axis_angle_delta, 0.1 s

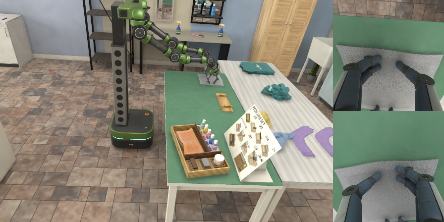R 792 -110 844, -3 0 -100, -100 3 3, 30, tips 0 -24 145, 12 23 146, -12 23 146. L 795 79 844, -2 0 -100, 100 -3 -2, 30, tips 0 24 146, 12 -23 147, -12 -23 146. Base. Camera 243 -2189 1866, 5 83 -56, 100 -2 7

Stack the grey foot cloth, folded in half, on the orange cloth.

right position: 0.0 0.0 -0.6; gripper: 3.0; thumb: 0.0 0.0 0.0; index: 0.0 0.0 0.0; middle: 0.0 0.0 0.0
left position: 0.0 0.0 -0.6; rotation: 0.12 -0.93 -0.35 0.1; gripper: 3.0; thumb: 0.0 0.0 0.0; index: 0.0 0.0 0.0; middle: 0.0 0.0 0.0
